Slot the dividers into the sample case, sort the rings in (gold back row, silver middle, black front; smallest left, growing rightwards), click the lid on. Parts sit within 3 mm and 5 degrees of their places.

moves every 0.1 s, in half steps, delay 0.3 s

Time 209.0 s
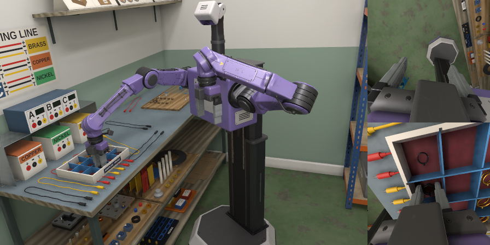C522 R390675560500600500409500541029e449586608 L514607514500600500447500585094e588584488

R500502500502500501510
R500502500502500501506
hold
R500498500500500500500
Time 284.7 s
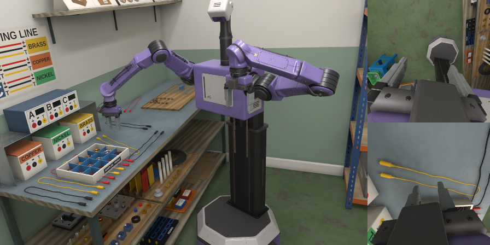C522 R393659637500600499596500472040e464559632 L546607538500600500431500573094e623584527

R533500646501492498500
R534500644502490499500
R534500644502490499500
R534500644502490501500
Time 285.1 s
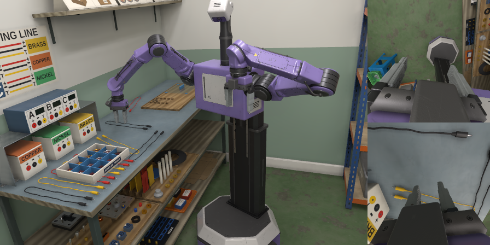C522 R398659658500600499597500476040e462553641 L546607538500600500431500573094e623584527

R533500646500490500500e475488574
R535502646500492500500e475496574
R535502646502492499500e473502569
R534500644502492499500e475504574
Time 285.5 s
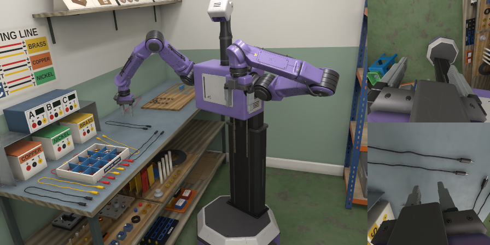C522 R404659685500600500598500482040e458549652 L546607538500600500431500573094e623584527

R532500643502490501500e477506581
R533500646502490501500
R533500646502490501500
R533500646502490501500
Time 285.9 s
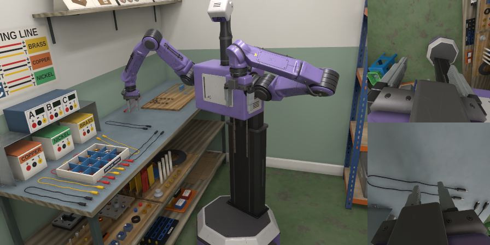C522 R409659708500600500599500487040e454549665 L546607538500600500431500573094e623584527

R533500646500490500500
R533500646500492500500
R533500646502492499500
R534500644502492499500e491540585
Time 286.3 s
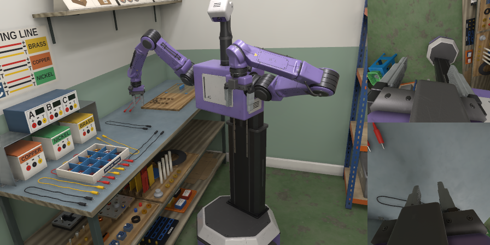C522 R414659732500600500600500493040e451550680 L546607538500600500431500573094e623584527

R534500644502490499500e484552579
R533500646502490501500e483562576
R531500645502490501500e483574576
R531500645502490501500e488584580
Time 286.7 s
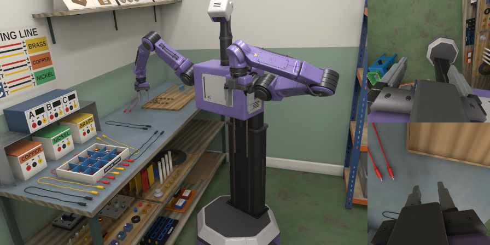C522 R419660756500600499600500498040e450555696 L546607538500600500431500573094e623584527

R530504643502492501500e496592582
R530508637502492501500e502602584
R525514623502492501500e507610580
R521520609502492501500e516612572
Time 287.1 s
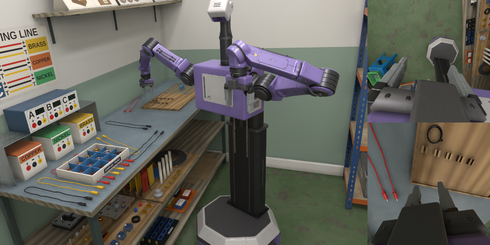C522 R424660776500600499600500503040e447566709 L546607538500600500431500573094e623584527

R516528584e521600561
R512536558501496502500e521580546
R507534533
R501524517
